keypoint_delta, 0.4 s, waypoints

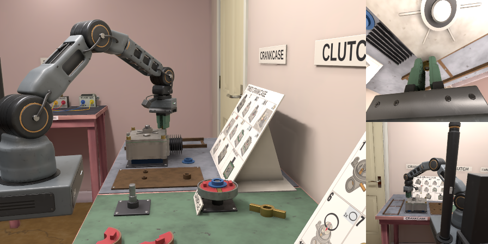R -81 246 1332, 0 100 0, -92 0 39, 12. Base. Camera 354, 0 17 98, 100 2 0

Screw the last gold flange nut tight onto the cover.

R500500500514500495486500506 B500500500
